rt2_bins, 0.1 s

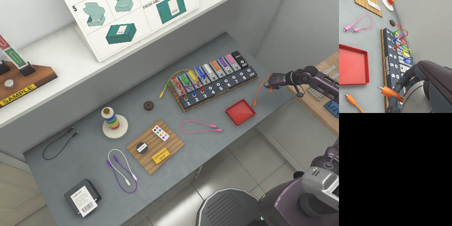R 467 -400 189, 13 -14 -98, 74 67 0, 0, tips 15 29 90, 16 47 92, 5 37 53, -8 36 47, -18 35 43. Base. Camera 229 361 1261, 35 -23 -91, -58 -82 -2

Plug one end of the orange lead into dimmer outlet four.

0 133 131 149 115 115 136 255 128 128 128 128 128 128 128 128 128 128 128 128 128 128 128 128 128 128
